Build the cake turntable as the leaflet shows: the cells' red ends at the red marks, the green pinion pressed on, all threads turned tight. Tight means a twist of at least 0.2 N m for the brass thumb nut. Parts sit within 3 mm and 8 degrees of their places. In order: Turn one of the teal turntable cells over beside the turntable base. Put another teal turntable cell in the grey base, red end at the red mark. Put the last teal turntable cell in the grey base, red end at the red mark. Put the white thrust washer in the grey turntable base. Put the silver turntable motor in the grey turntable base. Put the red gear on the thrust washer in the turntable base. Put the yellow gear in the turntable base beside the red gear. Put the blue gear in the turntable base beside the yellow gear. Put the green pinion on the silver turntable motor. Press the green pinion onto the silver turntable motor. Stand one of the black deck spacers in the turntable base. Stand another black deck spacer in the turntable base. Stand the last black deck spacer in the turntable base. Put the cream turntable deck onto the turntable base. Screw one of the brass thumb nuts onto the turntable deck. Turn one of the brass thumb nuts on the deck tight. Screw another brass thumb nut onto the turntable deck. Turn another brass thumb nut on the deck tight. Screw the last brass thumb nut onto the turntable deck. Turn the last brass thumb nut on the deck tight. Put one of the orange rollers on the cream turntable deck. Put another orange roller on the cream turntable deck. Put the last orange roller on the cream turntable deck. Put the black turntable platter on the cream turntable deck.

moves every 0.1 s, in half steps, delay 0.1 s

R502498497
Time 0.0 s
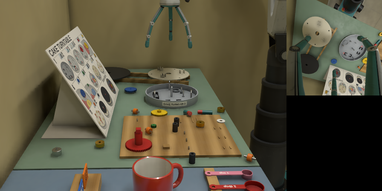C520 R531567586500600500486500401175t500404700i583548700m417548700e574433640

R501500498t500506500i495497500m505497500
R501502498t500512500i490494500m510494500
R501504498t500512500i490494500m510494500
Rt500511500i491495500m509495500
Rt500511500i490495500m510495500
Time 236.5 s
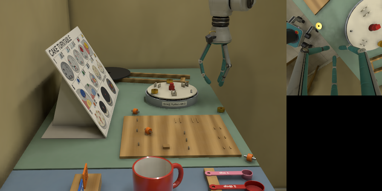C520 R572595545500600500462500592038t500475700i522513700m479513700e645494594

R502490485500494500500t500498500i502501500m498500500
R502484471500482500500t500493500i506504500m494503500
R501482461500446500500
R499488460500410500500i504502500
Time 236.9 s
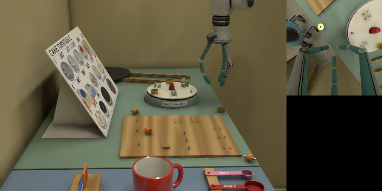C520 R572594543500600500456500590046t500470700i525515700m475515700e644495594

R503494462500382500500
R503498464500372500500
R502498466500370500500
R501498468500370500500e483512497
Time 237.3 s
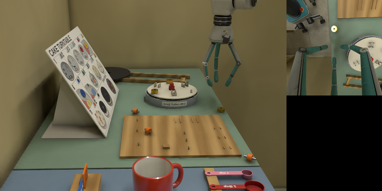C520 R572593537500600500410500544051t500468700i528516700m473516700e641495593

R499498467499370502500
R500498465499370502500
R502498466500370500500
R502496466500370500500
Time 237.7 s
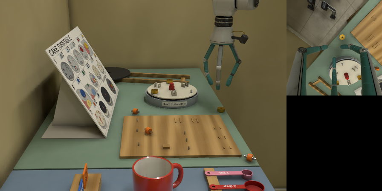C520 R572593531499600500405499470051t500468700i528516700m473516700e637497592

R503498464500370500500
R501504461500376500500
R501528449500406500500
R500552439500442500500
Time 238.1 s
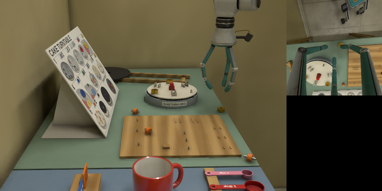C520 R572594525500600500451500413051t500468700i528516700m473516700e633498591

R501562449500474500500
R503558469
R505536489
hold
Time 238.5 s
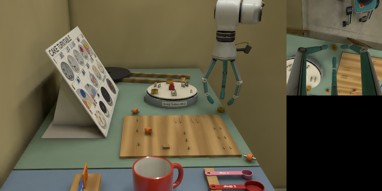C520 R571604518500600500467500406051t500468700i528516700m473516700e625502587

R503502499
hold
hold
R503510499t500506500i495497500m506496500
R504520500t500512500i490494500m511494500
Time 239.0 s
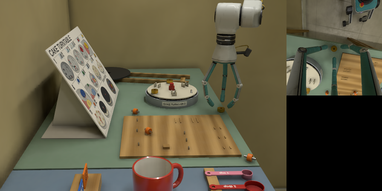C520 R571605518500600500467500406051t500468700i528516700m473516700e624503587

R504528500t500513500i489494500m511493500
R504528500t500512500i489494500m510494500
Rt500506500i495497500
Rt500501499i499499499m502499499
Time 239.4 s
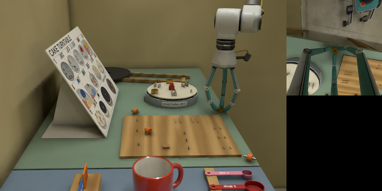C520 R572610518500600500467500406022t500483700i516509700m485509700e623504586

Rt500504498i494497498m507496497
Rt500509497i489494496m513493495
Rt500508498i490495497m511494496
hold
Ri490495497m511494496
hold
Rm512493496
Rt500508497i489495496
R501492498
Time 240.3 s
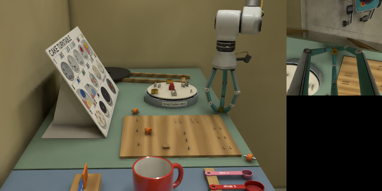C520 R572611518500600500467500406020t500484699i515508699m486508700e623504586

R501476498i488494496m513493495
R497452501t500508498
R492424509m514492495
R479416522500488500500
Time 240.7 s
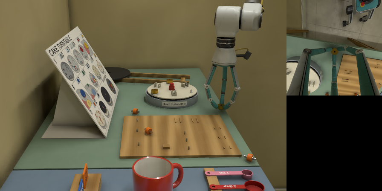C520 R571606518500600500467500406020t500484699i515509699m486508700e624503587

R462426538500466500500i487493496
R457450544500434500500
R460470541502406501500t500509497i487493495m515492494
R468484532502384501500t500510497i486493495
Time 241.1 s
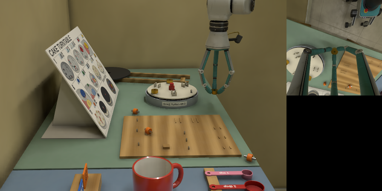C520 R565595524500600499489499401020t500484699i515508699m486508700e627500588

R476492527502374501500
R475494525500372500500
R475496525500370500500
R474496526500370500500
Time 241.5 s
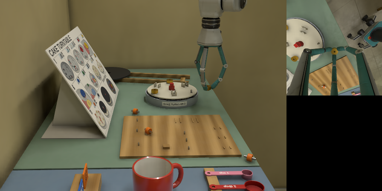C520 R560594529500600500558499418020t500484699i515508699m486508699e628500589

R475496525501370503500
R477498526501372503500
R477498526501372503500
R473496528500372500500
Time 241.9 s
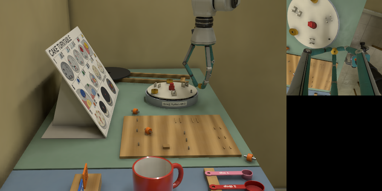C520 R556594534500600500598500480020t500484699i515508699m486508699e627500588

R469496530500374500500
R469504530500396500500
R473514528501436503500
R483518520
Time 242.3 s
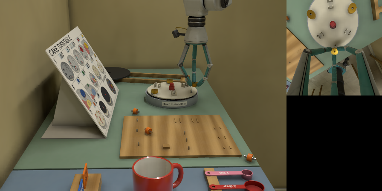C520 R550594539501600500589500546020t500484699i515508699m486508699e626500588

R494512510502492501500
R499504502
hold
hold
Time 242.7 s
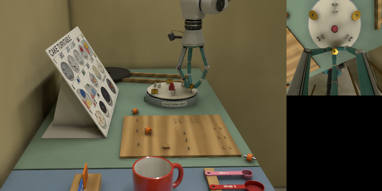C520 R548597541500600500585500553020t500484699i515508699m486508699e625501587

Ri485494494
hold
R504502498
R506506499
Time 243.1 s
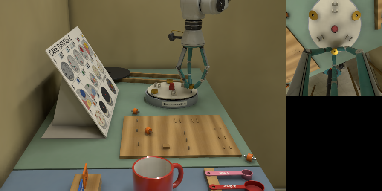C520 R548597541500600500585500552020t500484699i514509699m486508700e625501587

R506510499
R504510498
hold
Rt500509497i486492495m516493494
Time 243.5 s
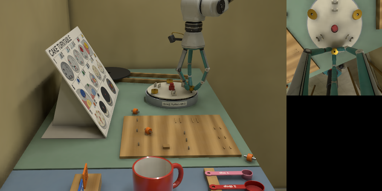C520 R549599541500600500585500552020t500484699i514509699m486508700e625501587

R503498499
hold
hold
R503502499
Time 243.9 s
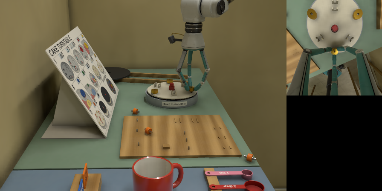C520 R549599541500600500585500552020t500484699i515508699m486509699e625501587

R503506499
hold
hold
Rt500509498i485494495
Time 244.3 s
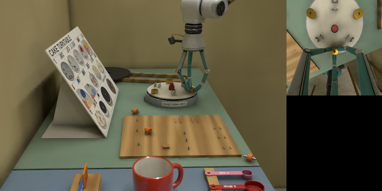C520 R549600541500600500585500552020t500484699i515508699m486509699e624502587

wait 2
R503500499498548499500
R503500499498598499500
R503500499500636500500
R504500498500648500500i484496494m514490494
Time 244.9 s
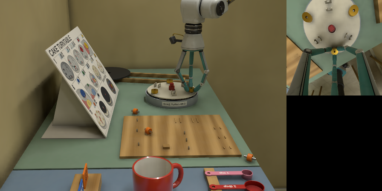C520 R549600541500600500594500533019t500485699i515507699m487509699e624502587

R504500498500650500500
R504500498500652500500
R504500498500652500500
R503500495500652500500
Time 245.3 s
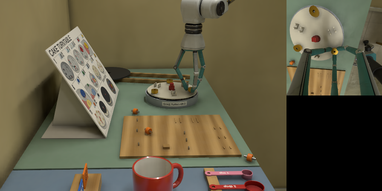C520 R549600541500600500586500450019t500485699i515507698m487509699e625501587

R503500495500652500500i484497495
R503500495500652500500
R502500497500652500500
R502500497500652500500
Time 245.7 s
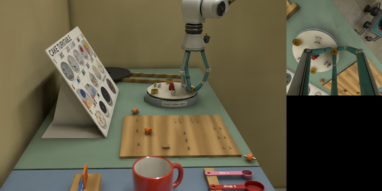C520 R549600542500600500516500401019t500484699i515507698m487509699e625501587

R500500496498652499500
R500500496498652499500i483498495m514490494
R500500496500652500500
R500500496500650500500
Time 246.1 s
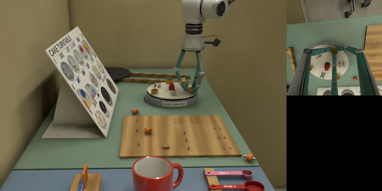C520 R549600542500600500434500425019t500484699i515508698m486508699e625501587

R500500496500650500500
R499500497499652502500
R499500497499652502500
R501500498502652501500i486497496
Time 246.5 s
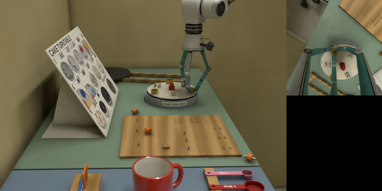C520 R549600541500600500400500503019t500484699i513508698m485508699e624501587

R501500498500652500500
R501500498500652500500
R501500498500652500500
R501500498500652500500
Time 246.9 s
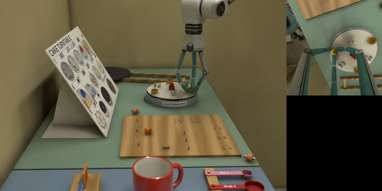C520 R549600541500600500439500579020t500484699i513509698m485508699e624501587

R501500498500652500500
R503500499500644500500
R503500499500602500500
R503500499500556500500
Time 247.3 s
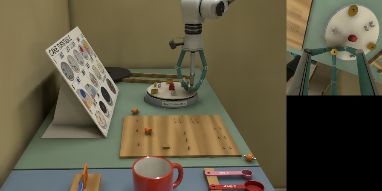C520 R549600541500600500521500598020t500485699i513509699m485508699e624501587

hold
hold
hold
hold
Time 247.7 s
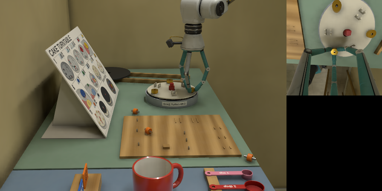C520 R549600541500600500544500590020t500485699i513509699m485508699e624501587

R504500498500504500500t500504498i493498498m508496497
R504500498500498500500t500499500i500500501m500500501
R504500498500456500500i501501500m499500500
R504500498500406500500t500498500i501501500m499500500
R504498498500366500500t500498500i501501499m499501499
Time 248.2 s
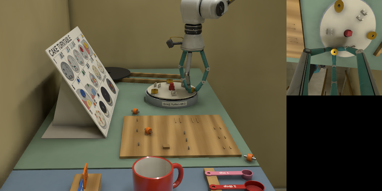C520 R549601541501600500533500594023t500483699i515510699m483509700e624501587

R503496499500352500500t500497500i502501500m498502500
R503494499499348502500t500494500i505502500m495504500
R503496499499348502500m496502500
R503496499499348502500
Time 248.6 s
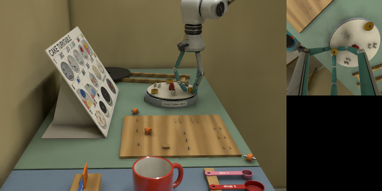C520 R549601541500600500451500587032t500478699i518512699m480512700e624502587

R503496499500348500500
R501496498500346500500
R502496497500346500500
R502496497499346502500i501500500
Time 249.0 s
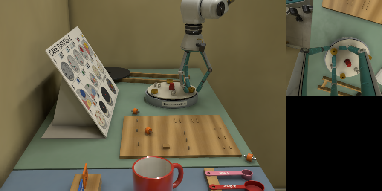C520 R549601541500600500401500516035t500476699i520512699m479512699e624501587

R504496498499348502500
R503496499500348500500
R503496499502348501500
R503496499502348501500
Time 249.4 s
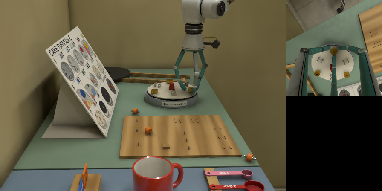C520 R549600541500600500425500433036t500476699i521512699m479512699e625501587

R503496499499348502500
R503496499500346500500
R503496499500346500500
R503496499500346500500
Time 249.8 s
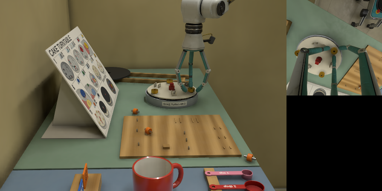C520 R549600541500600500505500400036t500476699i521512699m479512699e625501587

R503496499500348500500
R503496499499348502500
R502498497499348502500
R502496497499348502500
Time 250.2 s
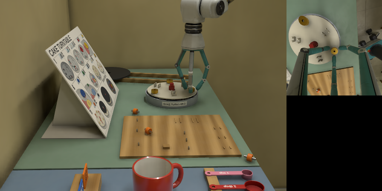C520 R549600541500600499581499442036t500476699i521512699m478512699e625501587

R504496498502348501500
R503496499502346501500
R503496499500354500500
R501496498500396500500
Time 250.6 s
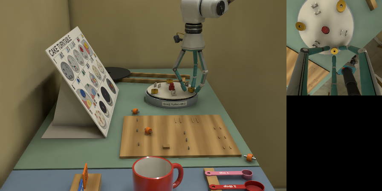C520 R549600541500600500596500527036t500476699i521512699m479512699e624501587

hold
R504498498499482502500
hold
hold
